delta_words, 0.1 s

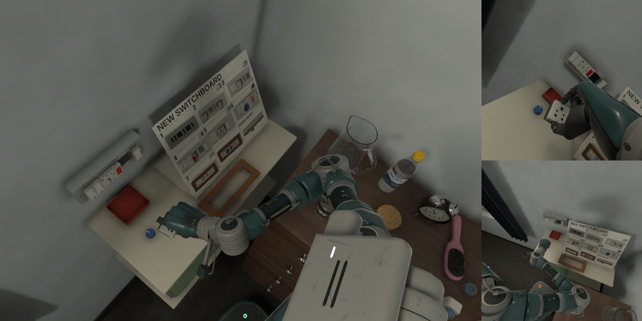R -101 906 302, -36 91 21, -85 -41 33, 24, tips 15 19 124, 15 73 125, 6 44 63, -10 42 56, -22 41 51. Base. Camera 1011, 9 86 50, 99 -11 0

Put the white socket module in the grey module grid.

R left 8 up 21 away 15 tipaway 4 cw 2 tipleft 8 close 15t502522495i503478495m500501499r500502499l500501499 B500500500
